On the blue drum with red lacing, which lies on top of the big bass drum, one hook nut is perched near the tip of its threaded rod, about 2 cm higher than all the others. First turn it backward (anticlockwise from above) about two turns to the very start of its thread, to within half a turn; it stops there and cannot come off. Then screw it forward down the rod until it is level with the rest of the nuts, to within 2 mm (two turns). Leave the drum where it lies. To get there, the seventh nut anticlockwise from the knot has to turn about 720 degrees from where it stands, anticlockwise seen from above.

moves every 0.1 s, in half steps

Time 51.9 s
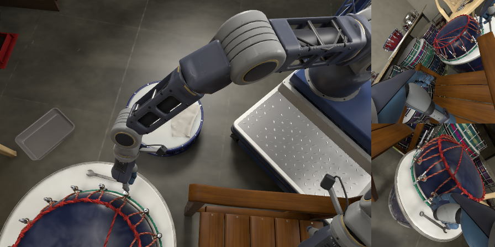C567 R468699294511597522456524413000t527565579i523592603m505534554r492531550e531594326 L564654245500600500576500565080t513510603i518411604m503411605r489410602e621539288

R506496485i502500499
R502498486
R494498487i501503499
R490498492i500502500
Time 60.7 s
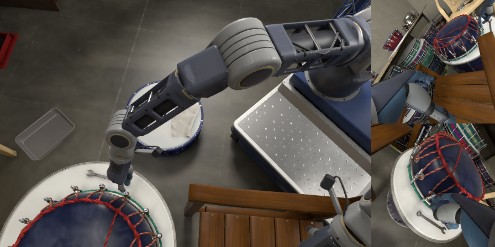C567 R465699293511597522456524413000t527565579i523590603m505534554r492531550e530597325 L564654245500600500576500565080t513510603i518411604m503411605r489410602e621539288

R514498508
R516498502i502501499
R516498498
R512498492i500501500
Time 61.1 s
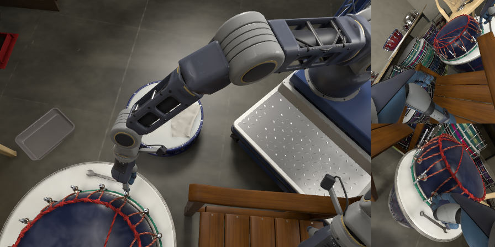C567 R468700294511597522456524413000t527565579i525591602m505534554r492531550e530594326 L564654245500600500576500565080t513510603i518411604m503411605r489410602e621539288

R509498489i499501500
R504496484
R497496486
R491498490
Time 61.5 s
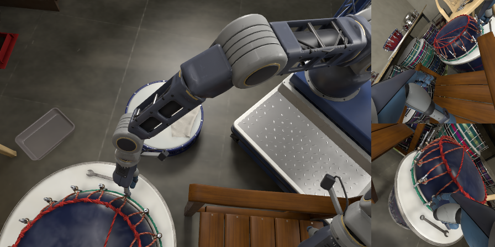C567 R469699291511597522456524413000t527565579i524591602m505534554r492531550e531595324 L564654245500600500576500565080t513510603i518411604m503411605r489410602e621539288

R487498495
R486498498i499502499
R485498505
R487498512
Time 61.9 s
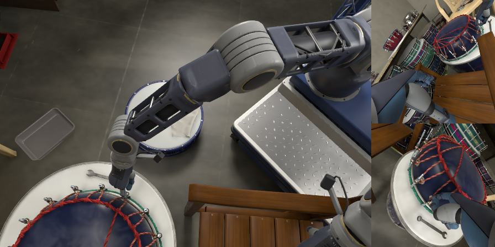C567 R466699290511597522457524413000t527565579i526594601m505534554r492531550e530597324 L564654245500600500576500565080t513510603i518411604m503411605r489410602e621539288

R491498516i498499501
R500498517i498498501
R507498516
R510498513i500495502
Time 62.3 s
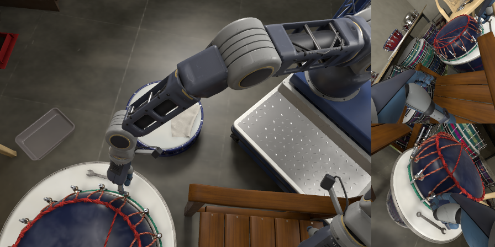C567 R465699293511597522456524413000t527565579i523596600m505534554r492531550e530597326 L564654245500600500576500565080t513510603i518411604m503411605r489410602e621539288

R514498508i501495502
R516498502e505490493
R517498496i502498501
R512498492i501501500
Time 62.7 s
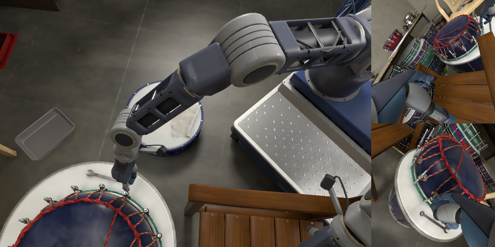C567 R468700294511597522456524413000t527565579i523591603m505534554r492531550e531594325 L564654245500600500576500565080t513510603i518411604m503411605r489410602e621539288

R509498489
R503498486
R497498486i500501499
R492498488i500501499
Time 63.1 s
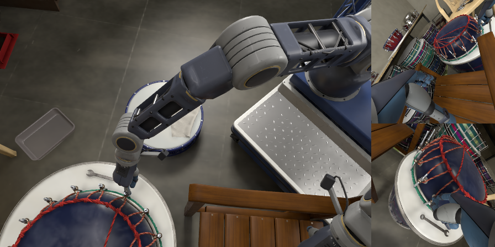C567 R469700291511597522457524413000t527565579i525590603m505534554r492531550e531595324 L564654245500600500576500565080t513510603i518411604m503411605r489410602e621539288

R489498491
R486496498i499503499
R484496507i498503499
R487498512
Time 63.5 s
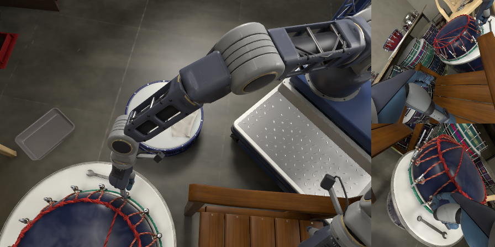C567 R466700290511597522457524413000t527565579i526594601m505534554r492531550e531597323 L564654245500600500576500565080t513510603i518411604m503411605r489410602e621539288

R491498516
R497498518
R504498517
R512500513i500497502
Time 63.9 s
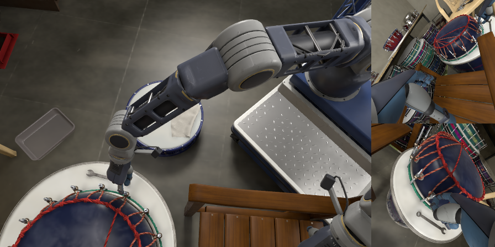C567 R465700293511597522456524413000t527565579i523596600m505534554r492531550e530597325 L564654245500600500576500565080t513510603i518411604m503411605r489410602e621539288

R514498508i501496502
R516498502i501496502
R517498496i502497501
R515498491i501499500
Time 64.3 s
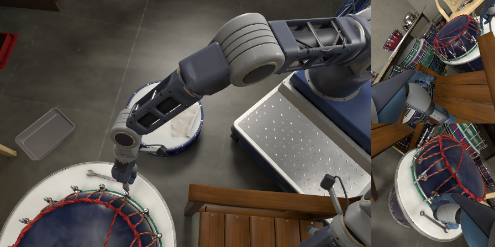C567 R468700294511597522456524413000t527565579i524591603m505534554r492531550e530595326 L564654245500600500576500565080t513510603i518411604m503411605r489410602e621539288

R509498489i501501499
R502496486
R497498486
R492498488
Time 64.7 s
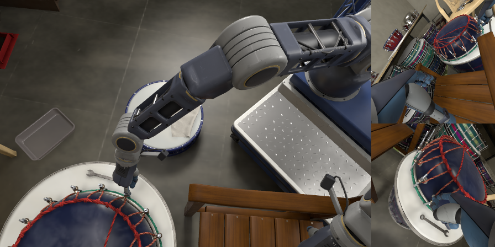C567 R469700291511597522456524413000t527565579i525591602m505534554r492531550e531595324 L564654245500600500576500565080t513510603i518411604m503411605r489410602e621539288

R490498494
R486498498i499502500
R485498505i498502500
R487496512i497500500
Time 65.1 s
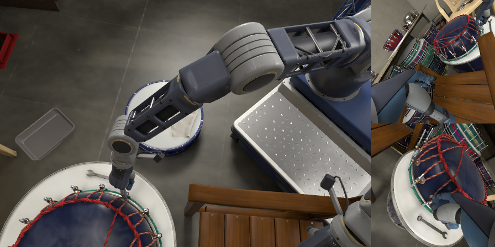C567 R466700290511597522457524413000t527565579i526595601m505534554r492531550e530598323 L564654245500600500576500565080t513510603i518411604m503411605r489410602e621539288

R491498516i497500500
R497498518i497498501
R503500514i499496502
hold
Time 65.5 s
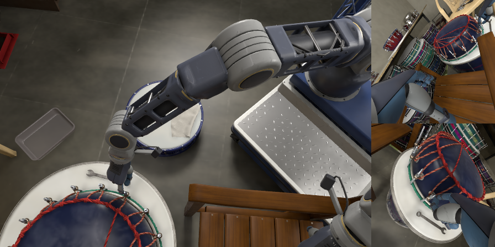C567 R465700293511597522456524413000t527565579i522595601m505534554r492531550e530598325 L564654245500600500576500565080t513510603i518411604m503411605r489410602e621539288

R502498501
hold
Ri501499500
Ri502499500
hold
R507498505i502499499
R512498507i502500499
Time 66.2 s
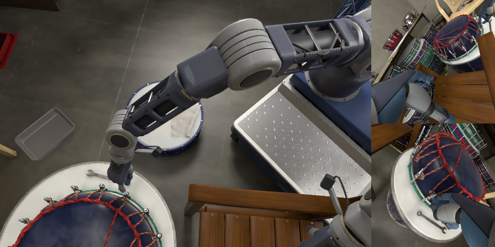C567 R465700294511597522456524413000t527565579i523591602m505534554r492531550e530597325 L564654245500600500576500565080t513510603i518411604m503411605r489410602e621539288

R516498504
R515496500i501499500
R515498495i500499500
R511498489i499501500
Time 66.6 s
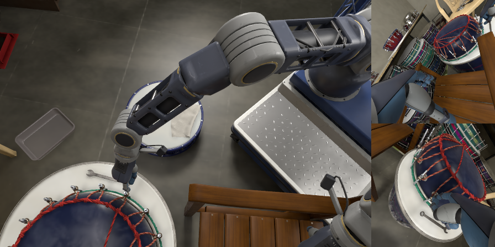C567 R468700294511597522456524413000t527565579i525590602m505534554r492531550e530595326 L564654245500600500576500565080t513510603i518411604m503411605r489410602e621539288

R508498486i499503500
R501498487
R494498489
R491498490
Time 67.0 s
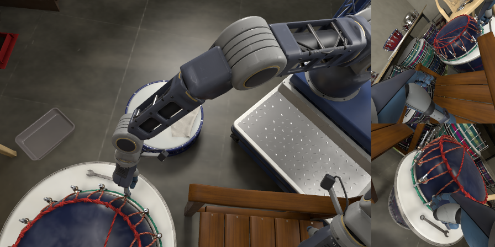C567 R469700291511597522456524413000t527565579i524591602m505534554r492531550e531595324 L564654245500600500576500565080t513510603i518411604m503411605r489410602e621539288

R487498495
R484498502
R485496509i498501500
R488498514
